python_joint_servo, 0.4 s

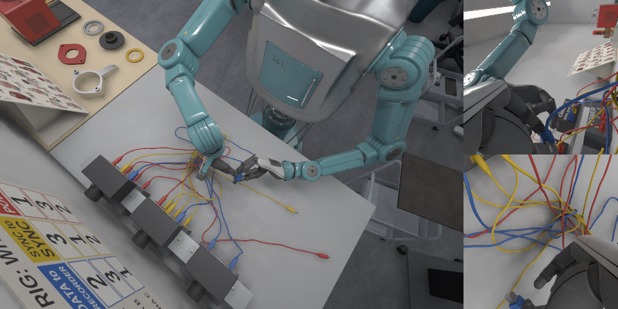R joints 76 8 -69 79 74 -98 148, 485 41 134, -18 70 -69, 1 -70 -71, 14, tips 15 26 124, 16 68 125, 7 43 74. L joints 6 32 -30 112 134 -14 -143, 468 72 110, 81 -41 -42, 0 71 -70, 1, tips 15 -36 124, 16 -59 125, 7 -45 63. Torso joints 265. Base. Camera 658 155 809, -31 -20 -93, -63 78 4
right.servo_j([1.325, 0.148, -1.198, 1.382, 1.294, -1.711, 2.581])
right.gripper.move(0.014)
right.move_thumb(0.015, 0.026, 0.124)
right.move_index(0.016, 0.068, 0.125)
right.move_middle(0.007, 0.043, 0.074)
left.servo_j([0.097, 0.560, -0.522, 1.950, 2.339, -0.242, -2.500])
left.gripper.move(0.001)
left.move_thumb(0.015, -0.036, 0.124)
left.move_index(0.016, -0.059, 0.125)
left.move_middle(0.007, -0.045, 0.063)
torso.move(0.265)
base.move(0.000, 0.000, 0.000)

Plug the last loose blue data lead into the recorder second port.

right.servo_j([1.334, 0.255, -1.164, 1.442, 1.325, -1.671, 2.217])
right.move_thumb(0.015, 0.027, 0.124)
right.move_index(0.015, 0.067, 0.125)
right.move_middle(0.007, 0.044, 0.074)
left.servo_j([0.213, 0.598, -0.475, 1.772, 2.329, -0.368, -2.447])
left.gripper.move(0.000)
left.move_thumb(0.021, -0.074, 0.103)
left.move_index(0.024, -0.023, 0.104)
left.move_middle(0.007, -0.045, 0.062)
